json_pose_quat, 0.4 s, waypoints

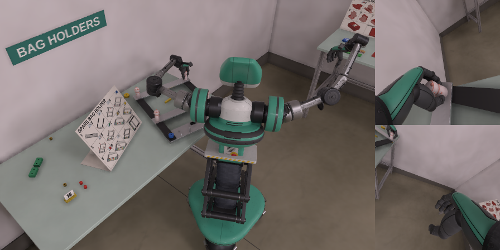R 475 -522 356, 0 1 -100, 83 56 1, 45, tips 15 17 124, 21 76 125, 4 76 125, -13 77 122, -28 79 109. L 613 404 62, 0 0 -100, -98 22 0, 23, tips 16 -28 124, 24 -66 125, 6 -66 124, -10 -42 57, -22 -41 51. Base. Camera -1289 -26 1361, 72 16 -67, 20 -98 -2
{"right": {"position": [0.475, -0.522, 0.356], "rotation": [0.000, -0.466, -0.885, -0.004], "gripper": 0.045, "thumb": [0.015, 0.017, 0.124], "index": [0.021, 0.076, 0.125], "middle": [0.004, 0.076, 0.125], "ring": [-0.013, 0.077, 0.122], "little": [-0.028, 0.079, 0.109]}, "left": {"position": [0.613, 0.404, 0.062], "rotation": [0.001, 0.625, -0.781, -0.002], "gripper": 0.023, "thumb": [0.016, -0.028, 0.124], "index": [0.024, -0.066, 0.125], "middle": [0.006, -0.066, 0.124], "ring": [-0.010, -0.042, 0.057], "little": [-0.022, -0.041, 0.051]}, "base": [0.000, 0.000, 0.000]}

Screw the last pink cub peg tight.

{"right": {"rotation": [0.000, -0.467, -0.885, -0.003]}, "left": {"position": [0.614, 0.405, 0.062], "rotation": [0.003, 0.276, -0.961, -0.001], "gripper": 0.008, "thumb": [0.016, -0.049, 0.117], "index": [0.022, -0.056, 0.122], "middle": [0.006, -0.058, 0.121], "ring": [-0.011, -0.042, 0.056], "little": [-0.022, -0.042, 0.051]}}
